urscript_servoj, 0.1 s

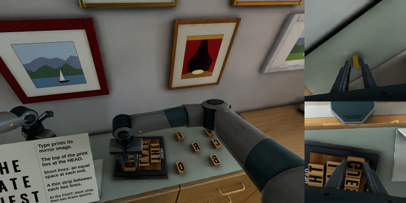R joints 72 16 -92 106 -110 88 -79, 520 15 76, 0 0 -100, 18 98 0, 49. L joints 83 50 -105 83 -93 66 9, 677 395 60, 3 -1 -100, -44 -90 0, 27. Torso joints 894. Base. Camera 166 -16 718, 77 -16 -62, -20 -98 1
servoj([1.2514, 0.2723, -1.6001, 1.8461, -1.9156, 1.5439, -1.3789]) # right
rq_move(158) # right
servoj([1.4536, 0.8702, -1.8413, 1.4518, -1.6286, 1.1569, 0.1539]) # left
rq_move(200) # left
set_torso([0.894])
set_base([0.000, 0.000, 0.0000])

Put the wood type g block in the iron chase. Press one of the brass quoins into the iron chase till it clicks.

servoj([1.2501, 0.2734, -1.6018, 1.8441, -1.9169, 1.5420, -1.3834]) # right
rq_move(174) # right
servoj([1.4499, 0.8690, -1.8414, 1.4493, -1.6288, 1.1534, 0.1531]) # left
set_base([0.000, 0.000, 0.0002])
